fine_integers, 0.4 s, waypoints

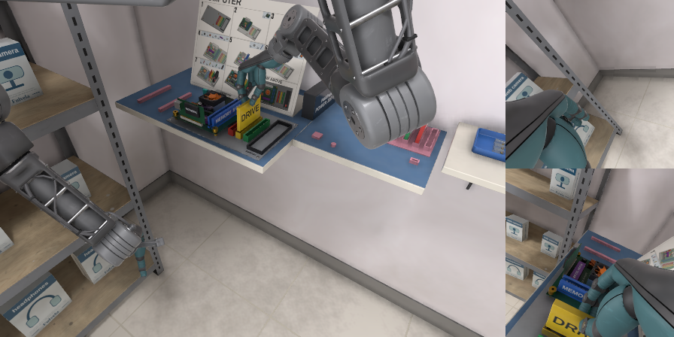R 365 -146 978, -19 10 -98, 45 89 1, 4, tips 15 37 124, 24 56 125, 6 56 125, -10 43 56. L 75 111 632, -1 0 -100, -88 -48 1, 96, tips 15 12 123, 21 -106 124, 4 -106 125, -13 -107 122. Camera -371 -267 1364, 76 11 -64, 15 -99 0
36526,-14592,97835,-6724,-28583,-788,367,1490,3746,12374,2395,5605,12469,626,5621,12514,-1022,4305,5552,7490,11142,63191,26994,-16013,-128,9600,1502,1197,12309,2111,-10566,12424,395,-10619,12530,-1256,-10691,12154

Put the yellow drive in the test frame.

36579,-14603,96911,-6742,-28596,-801,0,1696,6150,11320,2129,4505,12000,515,4177,11717,-1019,4264,5580,7492,11138,63193,26992,-16016,-127,9600,1501,1196,12309,2111,-10564,12424,395,-10617,12530,-1256,-10691,12154
